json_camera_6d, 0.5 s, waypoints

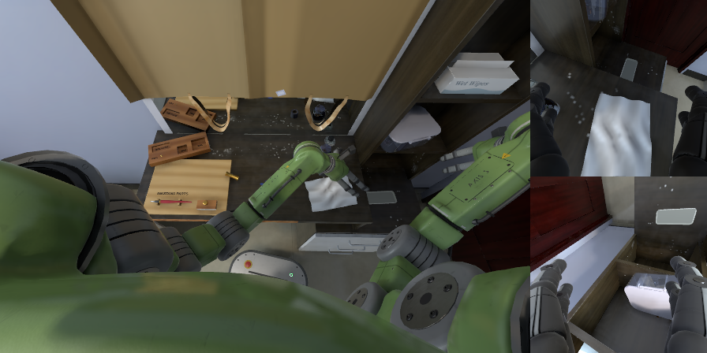R 597 -45 564, 46 11 88, -88 13 45, 126, tips 18 -74 147, 18 74 147, -18 74 147, -18 -74 147. L 306 -18 739, 73 14 67, 31 81 -50, 126, tips 18 88 138, 18 -89 137, -18 -89 137, -18 89 137. Base. Camera 779, 0 -45 -89
{"right": {"position": [0.597, -0.045, 0.564], "rotation": [0.062, 0.985, -0.159, -0.884, 0.128, 0.450], "gripper": 0.126, "thumb": [0.018, -0.074, 0.147], "index": [0.018, 0.074, 0.147], "middle": [-0.018, 0.074, 0.147], "ring": [-0.018, -0.074, 0.147]}, "left": {"position": [0.306, -0.018, 0.739], "rotation": [0.607, -0.575, -0.548, 0.308, 0.807, -0.504], "gripper": 0.126, "thumb": [0.018, 0.088, 0.138], "index": [0.018, -0.089, 0.137], "middle": [-0.018, -0.089, 0.137], "ring": [-0.018, 0.089, 0.137]}, "base": [0.000, 0.000, 0.000]}

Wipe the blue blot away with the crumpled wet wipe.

{"right": {"position": [0.598, -0.045, 0.565], "rotation": [0.062, 0.985, -0.159, -0.884, 0.128, 0.450], "gripper": 0.126, "thumb": [0.018, -0.074, 0.147], "index": [0.018, 0.074, 0.147], "middle": [-0.018, 0.074, 0.147], "ring": [-0.018, -0.074, 0.147]}, "left": {"position": [0.282, 0.014, 0.759], "rotation": [0.653, -0.755, 0.058, 0.707, 0.580, -0.404], "gripper": 0.123, "thumb": [0.018, 0.070, 0.146], "index": [0.018, -0.067, 0.146], "middle": [-0.018, -0.067, 0.146], "ring": [-0.018, 0.068, 0.146]}, "base": [0.000, 0.000, 0.000]}
